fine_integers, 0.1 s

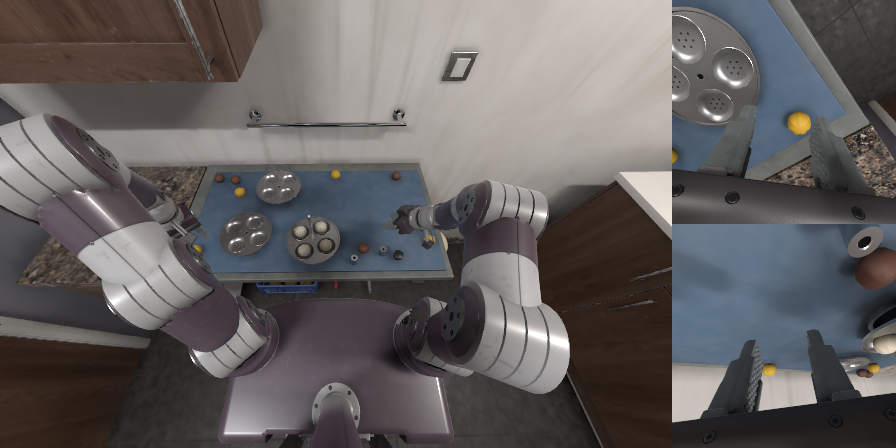R 448 -188 981, 45 45 -77, -71 70 0, 42. L 333 428 1048, 7 5 -100, -67 74 -1, 50. Base. Head 0 57. Camera 11 1 1644, 54 0 -84, 0 -100 0
44787,-18802,98062,-9531,22946,3467,4230,33265,42755,104821,-11002,28560,391,5044,0,0,0,19,10018

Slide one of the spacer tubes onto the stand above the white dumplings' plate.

44829,-24785,97335,-7995,23501,2736,4230,33279,42761,104812,-11001,28558,414,5044,-5,-7,0,45,10020
